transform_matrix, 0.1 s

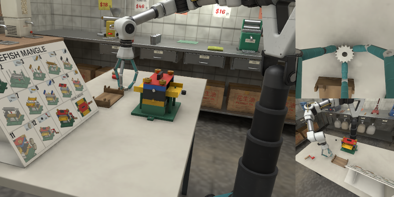R 498 -472 16, 2 0 -100, -49 87 -1, 42, tips 0 -28 199, 24 14 199, -23 13 200. Base. Camera 823 756 413, -33 -88 -34, -94 33 6
matrix: -0.870 -0.492 0.015 0.498 -0.492 0.871 0.000 -0.472 -0.013 -0.007 -1.000 0.016; gripper: 0.042; thumb: 0.000 -0.028 0.199; index: 0.024 0.014 0.199; middle: -0.023 0.013 0.200
base: 0.000 0.000 0.000

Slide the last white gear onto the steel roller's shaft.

matrix: -0.870 -0.492 0.014 0.499 -0.492 0.871 0.000 -0.472 -0.012 -0.007 -1.000 0.016; gripper: 0.023; thumb: 0.000 -0.025 0.199; index: 0.020 0.012 0.199; middle: -0.018 0.011 0.200
